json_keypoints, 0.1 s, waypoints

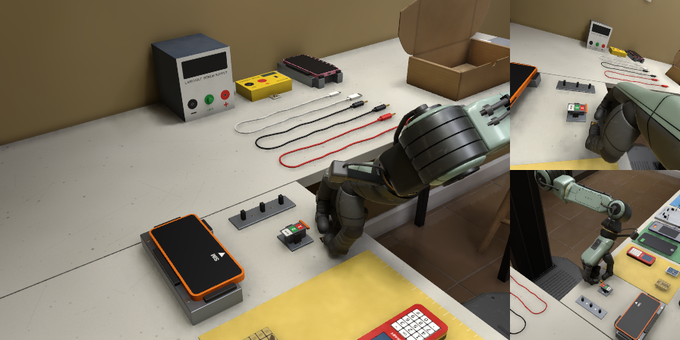R 572 -116 -3, 30 -10 -95, -34 -94 -1, 3, tips 22 40 128, 24 73 130, 8 53 90, -14 49 80. Camera 893 336 461, -36 -77 -52, -89 46 -6
{"arm": {"points": [535.9, -104.0, 111.2, 575.5, -104.5, -2.7, 567.5, -126.6, -2.9], "thumb": [22.4, 40.5, 128.2], "index": [23.9, 73.2, 130.4], "middle": [8.4, 52.8, 89.6], "ring": [-13.6, 48.8, 80.0]}}

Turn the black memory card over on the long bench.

{"arm": {"points": [535.8, -104.2, 110.1, 574.7, -106.3, -3.8, 567.9, -125.1, -4.1], "thumb": [22.5, 45.6, 128.6], "index": [25.1, 67.1, 130.9], "middle": [8.4, 52.9, 89.7], "ring": [-13.6, 48.8, 79.2]}}
